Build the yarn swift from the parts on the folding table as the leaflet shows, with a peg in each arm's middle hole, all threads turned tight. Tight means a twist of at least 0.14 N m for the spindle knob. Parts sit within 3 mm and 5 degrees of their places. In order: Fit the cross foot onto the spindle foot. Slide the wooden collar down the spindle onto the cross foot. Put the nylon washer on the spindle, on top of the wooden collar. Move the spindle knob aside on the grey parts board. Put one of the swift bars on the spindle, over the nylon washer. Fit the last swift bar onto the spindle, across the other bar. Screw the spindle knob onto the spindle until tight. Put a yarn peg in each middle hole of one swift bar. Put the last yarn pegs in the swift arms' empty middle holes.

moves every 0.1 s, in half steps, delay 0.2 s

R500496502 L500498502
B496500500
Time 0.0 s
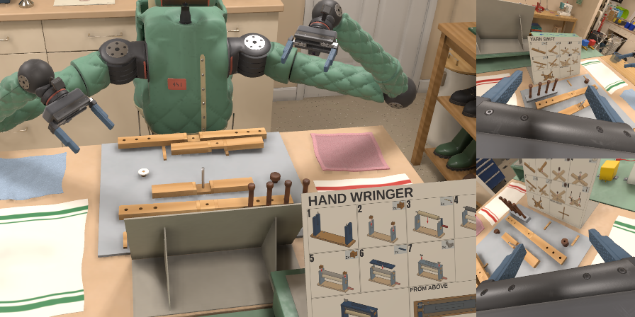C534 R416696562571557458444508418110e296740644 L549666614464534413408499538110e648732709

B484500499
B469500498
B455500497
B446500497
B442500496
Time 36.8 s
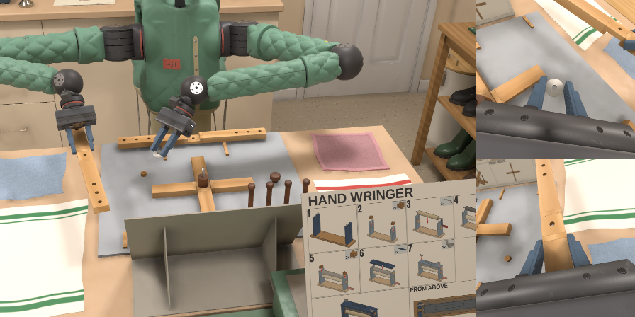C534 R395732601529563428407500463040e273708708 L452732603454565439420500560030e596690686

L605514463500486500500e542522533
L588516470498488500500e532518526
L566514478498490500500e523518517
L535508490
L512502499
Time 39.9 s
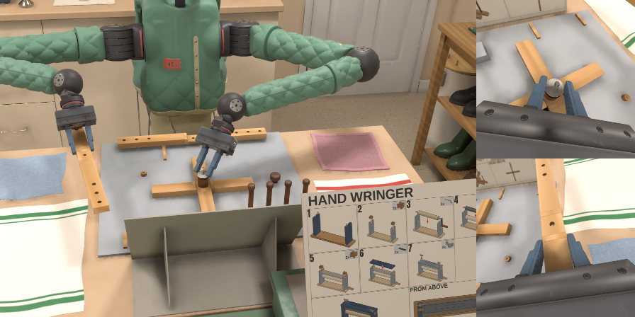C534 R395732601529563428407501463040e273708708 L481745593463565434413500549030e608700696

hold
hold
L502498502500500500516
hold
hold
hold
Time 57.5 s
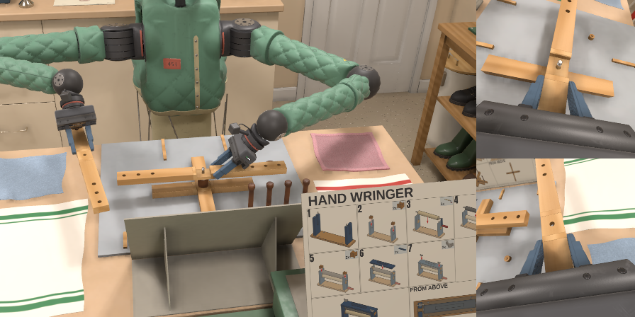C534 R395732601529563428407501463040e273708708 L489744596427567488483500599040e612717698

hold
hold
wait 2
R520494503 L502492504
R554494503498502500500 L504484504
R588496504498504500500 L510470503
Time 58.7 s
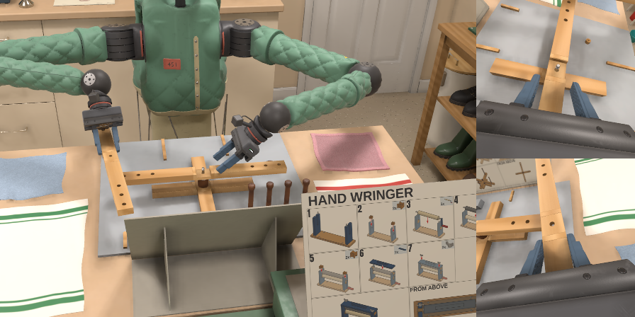C534 R419732601524563426405500469040e290702683 L492734596427567485479500598046e615710701

R610496505498506500500e604484408 L547436525500464502500
R614498503500506500500e612486411 L556448530498462502500
R612500503500506500500e613486419 L566464536498462502500
R612500505498506500500e621492424 L575474545500462500500
R610500505498506500500e619494431 L581484549500464500500
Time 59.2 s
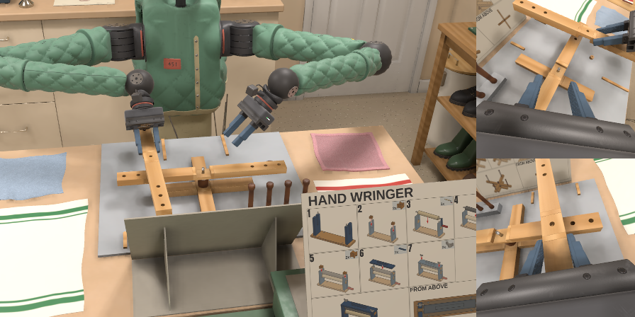C534 R448733601519563425403500476040e317696660 L504717602436566461448501586046e625698718

R608504505498506498500e618496439 L583490551498462500500
R594504504498506498500 L585496553500462502500
R574502503 L585498555500462502500
R546498503500502500500 L585496553500464500500
R518498501 L585496555500464500500
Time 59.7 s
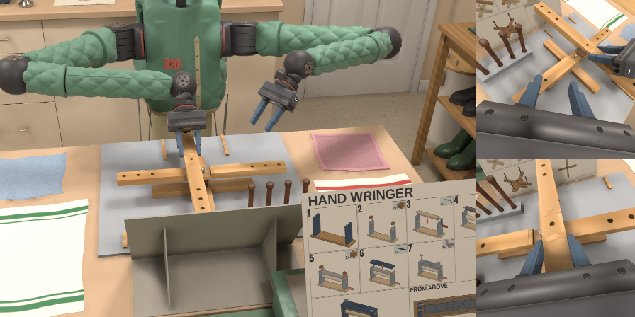C534 R476734602514563423402500482040e344694647 L526714615452565441422500563046e637697742

L577496551500466500500e524514572
L558496538500474500500e515512549
R496496502498502500500 L537498524500484498500e508508529
L515500511e502506506
Le498498496
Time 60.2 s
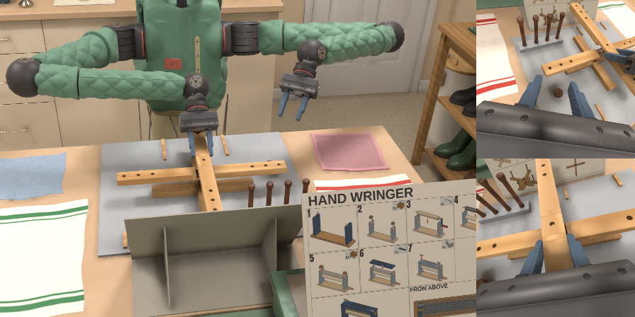C534 R480734602513563423402500483040e347694645 L546714627470564429408500538046e643701760

L498496500500500500500
hold
hold
hold
L496498502
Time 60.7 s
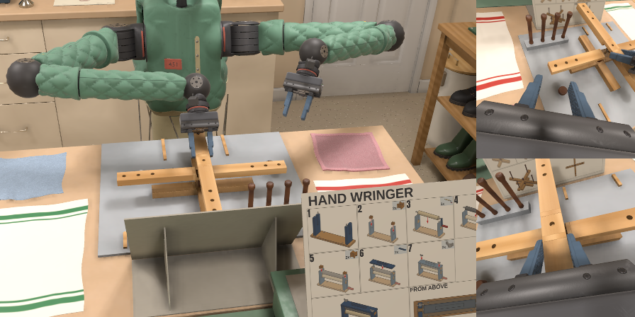C534 R481735602513563423401499483040e348694645 L547714627471564429407500537046e643700761

R494494502 L494498502
hold
L494496502
hold
hold
R498512502
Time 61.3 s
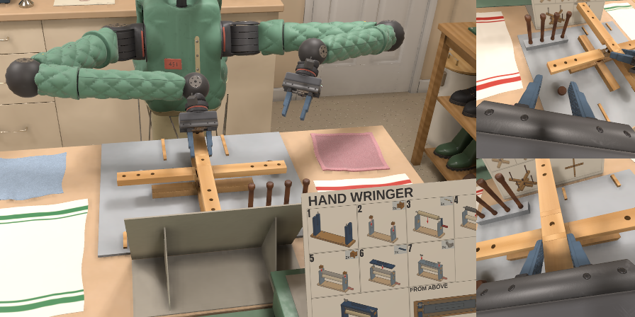C534 R480734602513563423401500483040e347694645 L546714627471564429407500537046e643700760

R498526502500500498500
R498526502e506520494
R498514502e506508496
R500506502498500500500 L498496504
R500502502
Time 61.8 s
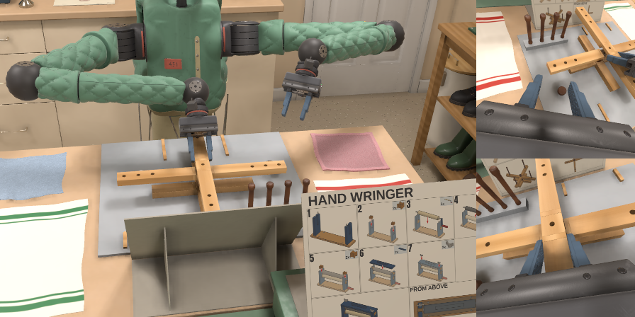C534 R480739601513563424401500484040e347696645 L546715627471564429407500537046e643700760

R498500504
R494498504
R496498502
hold
R500498502
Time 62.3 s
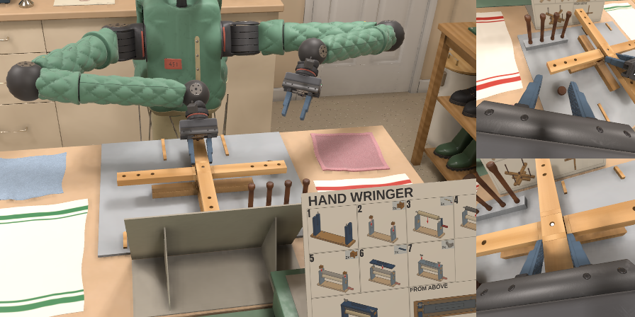C534 R480741602513563423401500484040e347697645 L546715627471564429407500537046e643700760

R498498504
R496498504
R496498502
hold
hold
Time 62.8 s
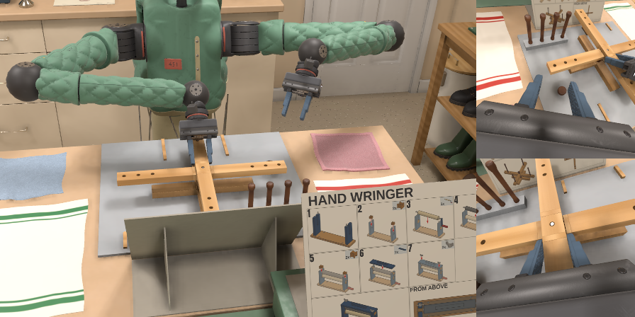C534 R480741602513563423401500483040e347697645 L546715627471564429407500537046e643700760

hold
R498504502
R498512502
R498510502
hold
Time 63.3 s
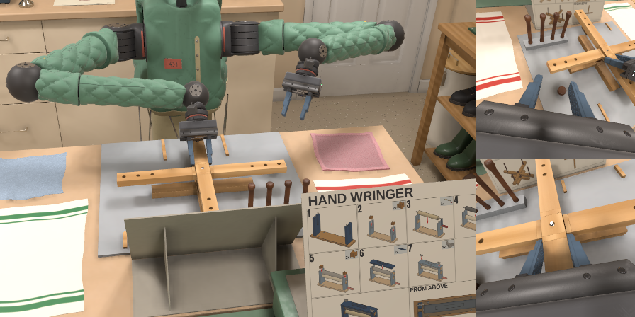C534 R480743602513563423401500483040e347698645 L546714627471564429407500537046e643700760

hold
R498496502500500500514
hold
hold
hold
L496498502502500500500
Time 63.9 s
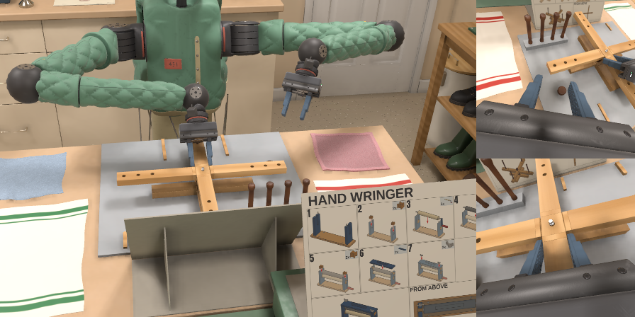C534 R480744602513563423401500483054e347699645 L546714627471564429407500537046e643700760

R498488504 L490510499512498497500
R497478508 L484524495523496491500
R495462510 L476534492531494490500
R489452511500498500492 L476538492535494488500
R457454511500492500500e453484521 L476538494535494488500
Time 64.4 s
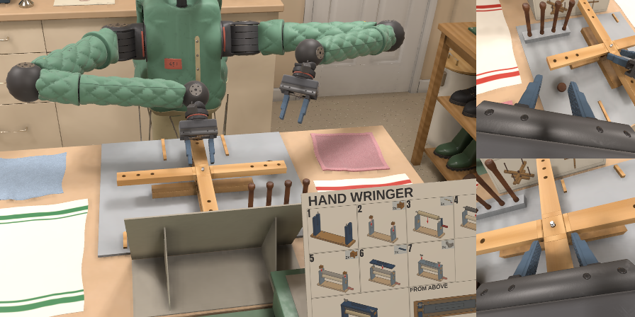C534 R480740603513563423401500483054e347697645 L544719626476575438406499535046e641697752

R421462507500484500500e409494540 L474538496537494488500
R398466504500480500500e378504556 L472536496537494488500
R396468503502478498500e380510565 L474534494535494488500
R393466505502478500500e379512572 L478538495537494488500
R397466505500478500500e389512577 L478536497535494488500
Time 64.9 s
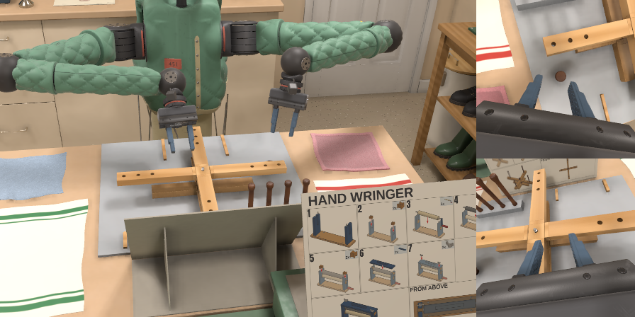C534 R460730604523563426405500470046e322694657 L538730624488593465404498529046e632690733

R398464503500478500500 L478536497535494488500
R395466505502478500500 L478534497535494488500
R395466505502478500500 L482526497529496490500
R395466505500478500500e414520591 L486518497520496493500
R395464505500478500500e424514591 L494508500510498497500
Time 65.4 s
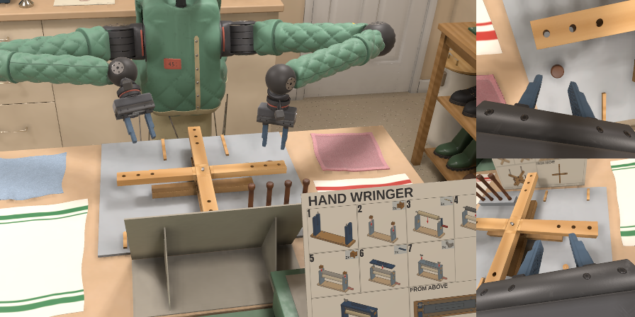C534 R433722605537564433413500451046e293698680 L533740623498600495403499524046e622686716

R403466506500480500500 L498500504504500498500
R421472507500484500500
R442480504502486502500
R472490502 L504498500
R492494499500498500500
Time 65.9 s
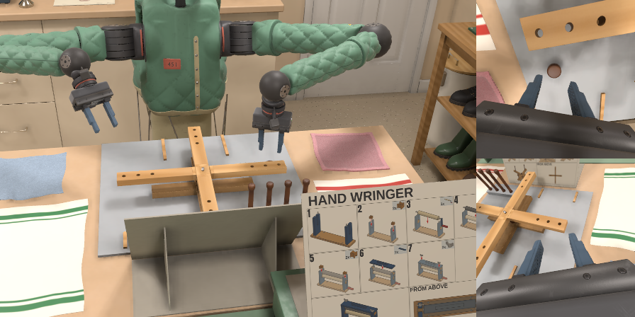C534 R410715606548564440422500437046e277703702 L531741622500600500403500523046e620686713

R502496502
hold
hold
hold
R504496502 L502498502
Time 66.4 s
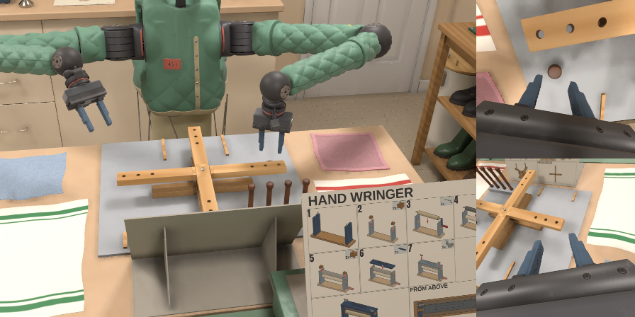C534 R408714606549564441423500437046e276703703 L531741622500600500403500523046e620686713

R506496502 L506498502
hold
hold
hold
L500518502e495506490
L502542502e497518488
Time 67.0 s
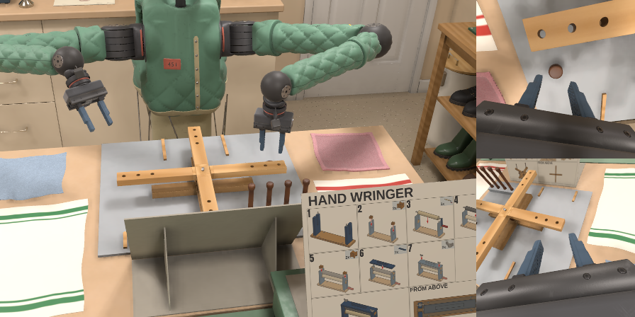C534 R409714606549564441423500437046e276703703 L532741622500600500403500523046e620686714

L502554502e499524488
R504498502 L502552502e499524488
L502546502
L502536504
L500520504
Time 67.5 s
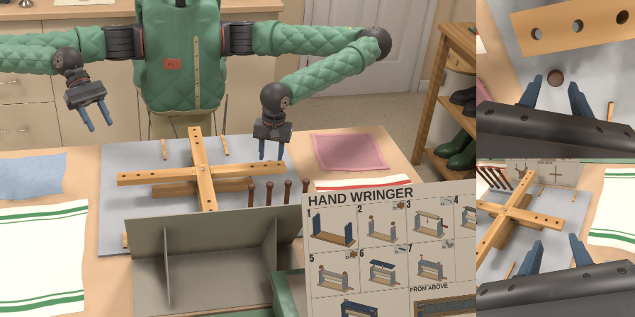C534 R409714606549564441423500437046e276703702 L532753622500600500403500523046e620690713

hold
hold
L502498502500500500460
L502498502500500500460
L502498502500500500460
L502496502498500500460
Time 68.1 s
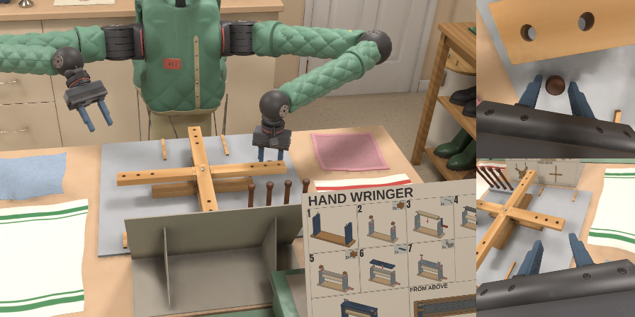C534 R409714606549564441423500437046e276703702 L532757622500600500403500523046e620692712

hold
hold
L502498502
hold
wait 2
R524516502500502500460 L502488502
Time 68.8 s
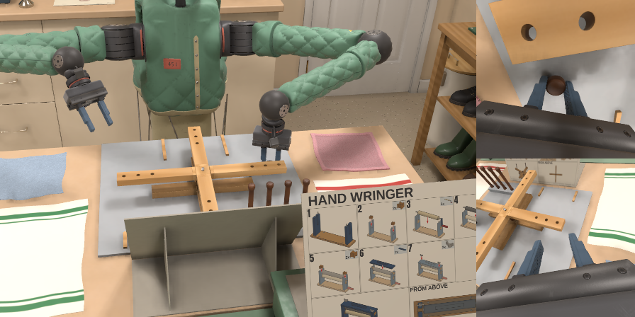C534 R409714606549564441423500437046e276703702 L532757622500600500403500523030e621692713

R548538499500506500460 L502476502
R568554498500508502460 L502460502
R576562499500508502464e547500431 L496446500
R576562499500508500500e553500429 L473434488500504500500
R574562499500508500500e557506427 L448426475500510500500
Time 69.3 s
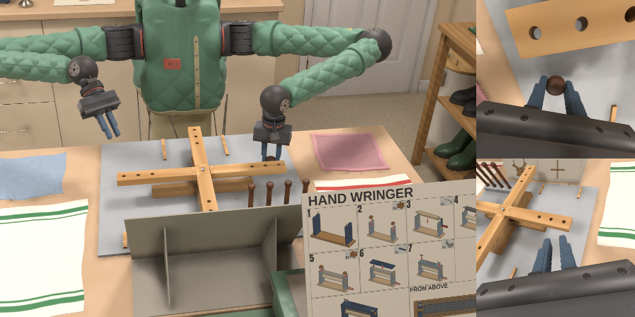C534 R421725605545565439420500440002e283703692 L532750622500600500403500523030e620689713

R570562496500508500500e559514428 L432428466500514500500
R574564497498510500500e565520424 L422430459500516500500
R572560499498510500500e567520428 L417444457500514500500
R572558501500508500500 L409458454500514500500e417478425
R558546500500506500500 L405480452500512500500e415488424
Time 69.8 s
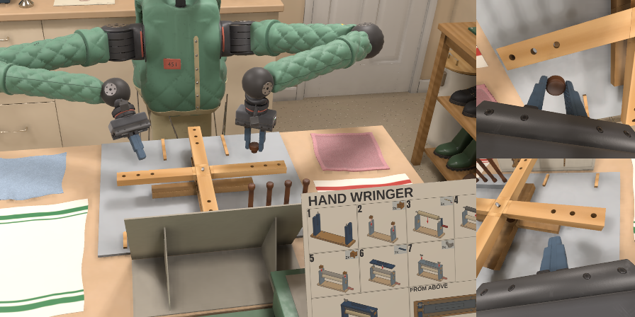C534 R441743604540564435415500447000e298706674 L514732612500600500406500534030e606680699

R542532501500504500500 L403496450498512502500e413498424
R522514501 L407512450498514502500
L411514452498514500500
L424514461500512500500
L444512472500508500500
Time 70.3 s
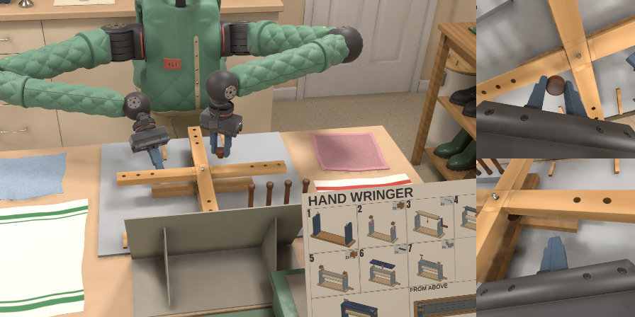C534 R450751603538565434413500450000e306708666 L489732598500600500411500545030e585678682

L475506488
L494500500
hold
hold
R500498502
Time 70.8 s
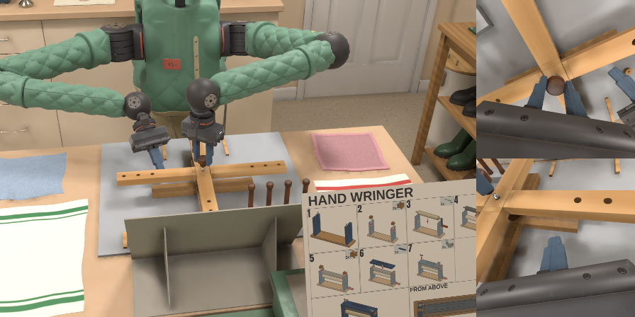C534 R450750603538565434413500450000e306708666 L481734595500600500412500548030e578679677

hold
R500498502
R500498502
hold
R502498502 L502496502
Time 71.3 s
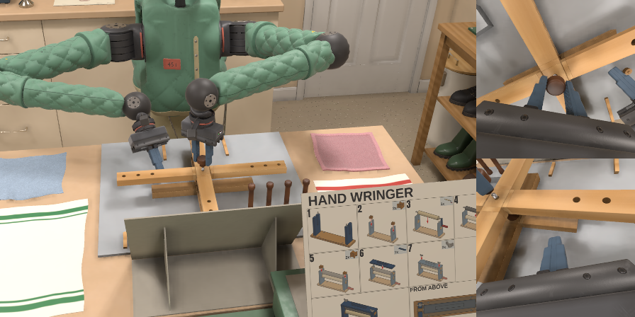C534 R450751603538565434413500450000e306708667 L481735595500600500412500548030e578679677

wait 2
R502506494 L502502502
R505514486 L502508500
R507518480 L502510500
R507518480 L500506500498502502500
R505518482 L500502502
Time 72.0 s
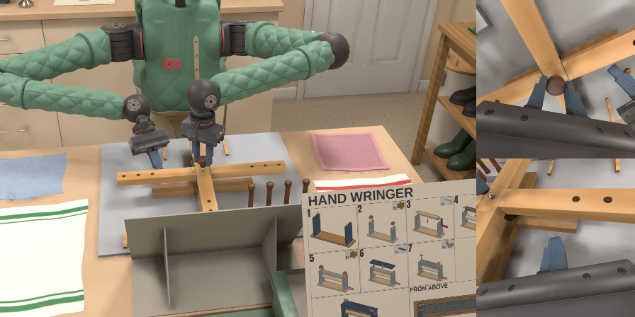C534 R450753601538565434413500450000e307710665 L481736594500600500412500548030e578680677

R503514486 L502500504
R503508492498502500500
R502500498
hold
hold
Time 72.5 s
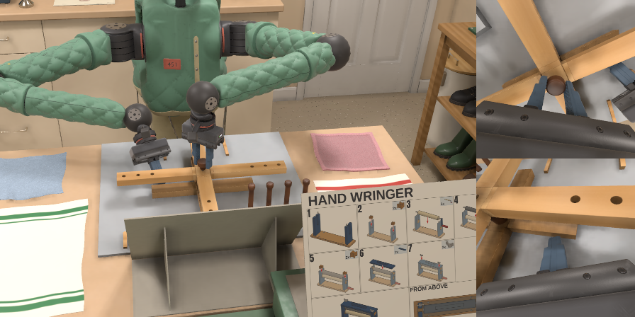C534 R451758597538564433413500450000e309713664 L481737594500600499413500549030e578681677

hold
hold
R502496502
R502494502
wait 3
L502498502500540500500
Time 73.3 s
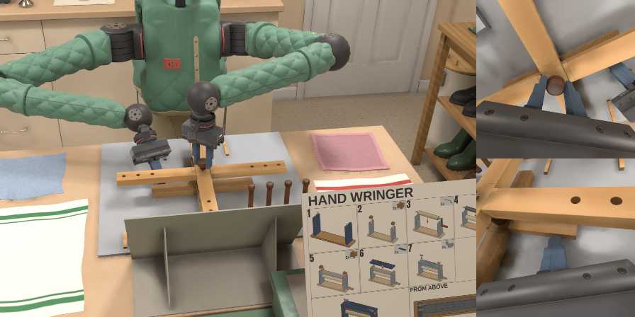C534 R451757597538564433413500451000e309713664 L481737594500600499413500549030e578681677

L502500502500582500500e491524487
L502500502500602500500
L500498502500602500500
L500498502500604500500
L500498504500602500500e493526488
